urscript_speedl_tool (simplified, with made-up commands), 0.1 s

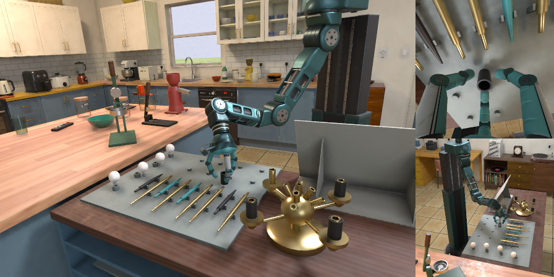R 35 437 888, 0 100 0, -23 0 97, 45, tips 0 -31 152, 27 16 152, -27 15 152. Base. Camera 481, -2 31 95, 100 6 0

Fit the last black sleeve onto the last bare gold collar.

speedl(in_tool([0.000, 0.000, 0.000, 0.00, 0.00, 0.00]), a=5)
rq_move(191)
set_thumb([0.000, 0.000, 0.000])
set_index([0.000, 0.000, 0.000])
set_middle([0.000, 0.000, 0.000])
set_base([0.000, 0.000, 0.00])
